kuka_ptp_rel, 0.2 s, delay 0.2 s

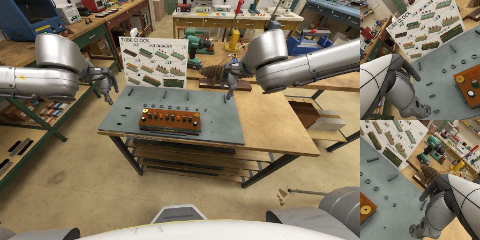R joints 113 79 -118 139 53 -57 97, 565 -231 211, 0 1 -100, 100 -2 0, 39, tips 13 13 133, 16 89 135, 7 47 80, -11 43 71. L joints 93 82 -92 139 57 -66 87, 569 238 211, 0 0 -100, -100 1 0, 39, tips 12 -13 134, 16 -89 136, 7 -47 80, -11 -43 72. Torso joints 716. Base. Head -4 50. Camera 131 -6 550, 64 -5 -77, -7 -100 0

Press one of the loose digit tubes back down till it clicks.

R: PTP_REL {A1 -0.02, A2 0.21, A3 -0.02, A4 -0.04, A5 0.07, A6 0.33, A7 -0.44}
R: GRIP(38.7)
L: PTP_REL {A1 0.04, A2 -0.02, A3 0.02, A4 0.07, A5 0.01, A6 -0.08, A7 0.06}
L: GRIP(39.1)
